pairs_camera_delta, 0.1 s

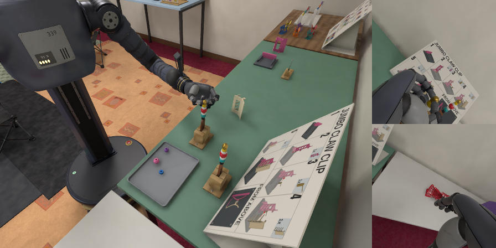R -455 22 270, 1 71 70, 63 54 -56, 96, tips 15 -12 123, 21 106 124, 4 106 125, -13 107 122, -28 104 102. L 62 -60 629, 2 70 -71, -100 2 0, 1, tips 18 -35 106, 19 -57 108, 6 -45 63, -10 -42 56, -22 -41 52. Base. Camera 584, -1 -71 -70

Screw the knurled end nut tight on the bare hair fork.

R: position x=+0 y=+0 z=+0 | L: position x=-2 y=+0 z=+0 rotation rx=+0.5 ry=+6.4 rz=+6.9 grip=-1 thumb thumb_x=+3 thumb_y=-21 thumb_z=-14 index index_x=+5 index_y=+21 index_z=-15 middle middle_x=+0 middle_y=+0 middle_z=+0 ring ring_x=+0 ring_y=-2 ring_z=-1 little little_x=+0 little_y=-1 little_z=-1 | base forward=+0 left=+0 turn_left=+0.0
